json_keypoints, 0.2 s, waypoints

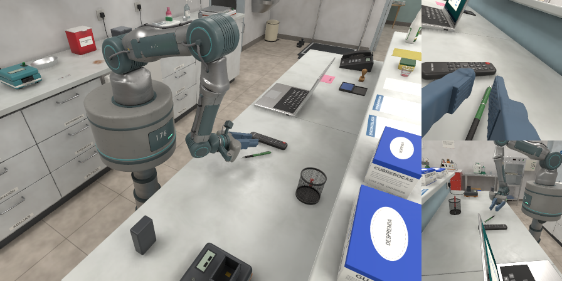R 485 169 977, 51 82 -27, 85 -53 2, 23. Camera 802 -647 1613, -43 68 -59, 84 54 0
{"arm": {"points": [423.6, 70.7, 1009.9, 466.6, 179.8, 976.8, 503.2, 157.2, 977.6]}}

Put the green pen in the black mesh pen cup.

{"arm": {"points": [414.0, 70.7, 985.2, 466.7, 175.3, 951.2, 501.4, 150.1, 954.7]}}
